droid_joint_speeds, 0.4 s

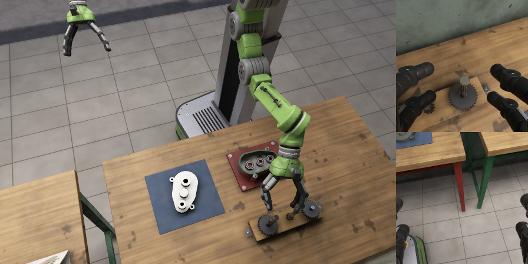R joints 6 2 81 27 86 -117 64, 608 -66 234, 21 71 -67, 95 -32 -4, 126, tips 18 -74 147, 18 74 147, -18 74 147, -18 -74 147. L joints 74 -14 63 67 37 -81 97, 296 743 180, 41 64 -65, 84 -55 0, 62, tips 18 39 147, 18 -39 147, -18 -39 147, -18 39 147. Torso joints 740. Base. Camera 672 824 1019, -28 -43 -86, -87 48 5

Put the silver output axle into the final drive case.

[0.00, 0.00, 0.00, 0.00, 0.00, 0.00, 0.00, 0.00, 0.000, 0.000, 0.000, 0.000, 0.000, 0.000, 0.000, 0.000, 0.000, 0.000, 0.000, 0.000, -0.03, 0.04, -0.11, -0.06, -0.07, 0.16, -0.06, 0.73, 0.000, -0.038, -0.001, 0.000, 0.038, -0.001, 0.000, 0.038, -0.001, 0.000, -0.038, -0.001, 0.000, 0.000, 0.000, 0.000]
